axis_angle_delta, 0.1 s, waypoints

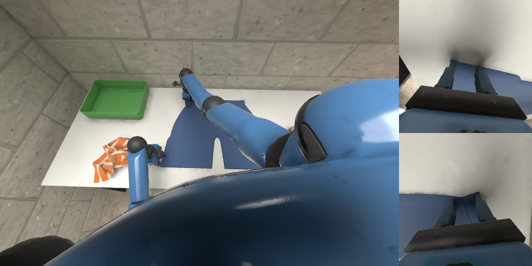R 689 -190 16, 0 0 -100, 81 -58 0, 46. L 364 82 17, -10 -23 -97, 91 -42 1, 46. Base. Head -22 63. Camera 88 -24 769, 42 -17 -89, -38 -93 0

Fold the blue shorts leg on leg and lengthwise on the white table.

right position: 0.1 0.1 -0.2; rotation: 0.55 0.81 0.19 0.1
left position: 0.0 0.1 -0.1
base: 0.0 0.0 0.0
head: -0.3 -0.1
